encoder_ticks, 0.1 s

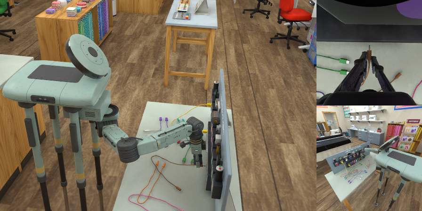R joints 64 105 -83 104 100 -86 41, 741 -85 84, 16 0 -99, 1 -100 0, 11. Torso joints 582. Base. Camera 672 -1475 1259, -10 85 -52, 99 13 3
2777,3238,1108,3232,3184,1066,2512,11,582,0,0,2048

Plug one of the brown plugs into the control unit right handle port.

2766,3236,1104,3216,3185,1061,2505,0,582,0,0,2048
